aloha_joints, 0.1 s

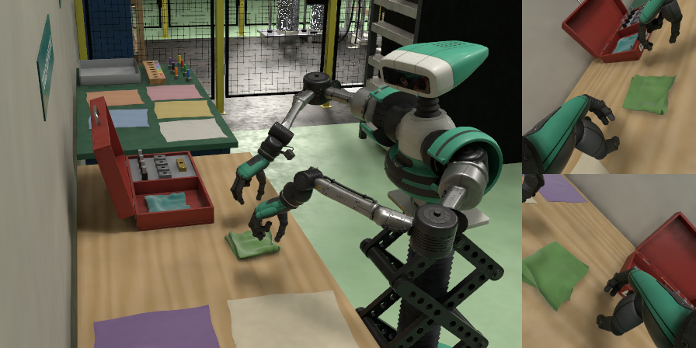R joints 110 64 -109 120 -123 57 -120, 514 -195 92, 1 -1 -100, 99 14 0, 43, tips 15 18 125, 24 76 125, 6 76 125, -10 41 66, -22 39 60. L joints 84 49 -75 107 70 -61 22, 535 86 116, -1 -1 -100, -79 61 0, 29, tips 15 -25 124, 24 -69 125, 6 -70 125, -10 -41 66, -21 -39 60. Torso joints 229. Base. Camera 978 1469 951, -26 -87 -41, -96 28 2
[1.461, 0.850, -1.317, 1.871, 1.214, -1.065, 0.389, 0.30, 0.015, -0.025, 0.124, 0.024, -0.069, 0.125, 0.006, -0.070, 0.125, -0.010, -0.041, 0.066, -0.021, -0.039, 0.060, 1.912, 1.110, -1.911, 2.093, -2.144, 1.002, -2.095, 0.45, 0.015, 0.018, 0.125, 0.024, 0.076, 0.125, 0.006, 0.076, 0.125, -0.010, 0.041, 0.066, -0.022, 0.039, 0.060, 0.229, 0.000, 0.000, 0.000]

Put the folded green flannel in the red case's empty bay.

[1.489, 0.896, -1.340, 1.917, 1.137, -1.105, 0.565, 0.32, 0.015, -0.024, 0.124, 0.024, -0.070, 0.125, 0.006, -0.070, 0.125, -0.010, -0.041, 0.066, -0.021, -0.039, 0.060, 1.910, 1.092, -1.907, 2.081, -2.143, 1.010, -2.082, 0.45, 0.015, 0.018, 0.125, 0.024, 0.076, 0.126, 0.006, 0.076, 0.126, -0.010, 0.041, 0.066, -0.021, 0.039, 0.060, 0.229, 0.000, 0.000, 0.000]
